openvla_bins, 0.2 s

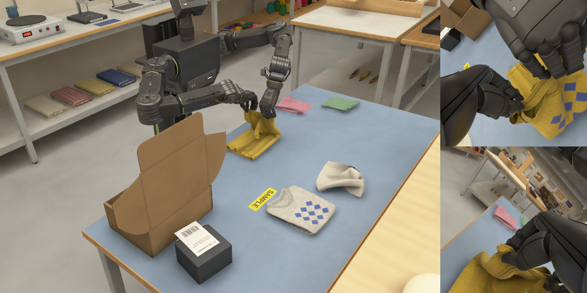R 118 -159 1607, 24 66 71, 60 -68 42, 0, tips 13 28 105, 20 41 105, 2 39 106, -11 38 103, -23 40 92. L 193 -128 1552, 21 69 69, 61 -64 46, 0, tips 14 -36 105, 19 -47 107, 4 -45 106, -11 -38 102, -23 -40 92. Base. Camera 882, -4 -84 -55

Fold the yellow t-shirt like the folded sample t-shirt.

116 144 121 134 130 124 0 128 128 128 128 128 128 128 128 128 128 128 128 128 128 128 117 143 121 131 130 125 0 128 128 128 128 128 128 128 128 128 128 128 128 128 128 128 128 128 128
